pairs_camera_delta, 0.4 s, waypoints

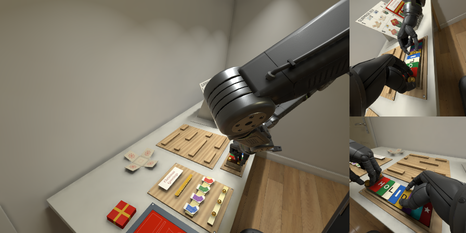R 312 155 781, -30 93 -21, -91 -21 35, 15, tips 14 20 104, 13 59 105, 5 36 62, -8 34 55, -17 33 50. L 271 183 681, -2 89 46, 4 46 -89, 17, tips 13 -21 104, 20 -50 106, 5 -50 105, -8 -33 53, -18 -33 48. Base. Camera 1296, 2 -91 -42

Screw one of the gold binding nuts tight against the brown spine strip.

R: position x=+1 y=+5 z=+2 rotation rx=+0.4 ry=+0.0 rz=+0.1 grip=+6 thumb thumb_x=-11 thumb_y=-6 thumb_z=+0 index index_x=+0 index_y=+0 index_z=+0 middle middle_x=-1 middle_y=+0 middle_z=+0 ring ring_x=+0 ring_y=+0 ring_z=+0 little little_x=+0 little_y=+0 little_z=+0 | L: position x=-2 y=+3 z=-3 rotation rx=-0.3 ry=-18.8 rz=-8.3 grip=-9 thumb thumb_x=+0 thumb_y=-7 thumb_z=-1 index index_x=+0 index_y=+5 index_z=-1 middle middle_x=+0 middle_y=+4 middle_z=-1 ring ring_x=+0 ring_y=-1 ring_z=+2 little little_x=+0 little_y=+0 little_z=+3
